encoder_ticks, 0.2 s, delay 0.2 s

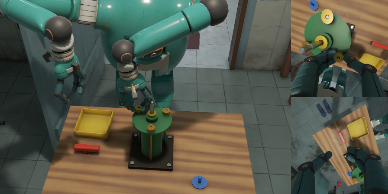R joints 144 78 -98 98 -63 93 78, 507 -240 302, 0 0 -100, -86 50 0, 37, tips 0 -27 145, 12 26 146, -12 26 146. L joints 146 30 -104 84 -58 81 -10, 472 -35 206, -2 16 -99, 11 -98 -16, 15, tips 0 16 144, 12 -16 146, -12 -16 146. Torso joints 374. Base. Camera 1347 -26 1049, -74 1 -67, 3 100 -1
3688,2930,932,3159,1327,3103,2934,37,0,-27,145,12,26,146,-12,26,146,3707,2394,867,3007,1389,2973,1940,15,0,16,144,12,-16,146,-12,-16,146,374,0,0,2048

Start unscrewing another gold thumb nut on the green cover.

3689,2931,932,3160,1327,3103,2935,34,0,-24,145,12,25,146,-12,25,146,3729,2401,873,2998,1405,2996,1933,0,0,-10,131,12,4,137,-12,6,136,374,0,0,2048
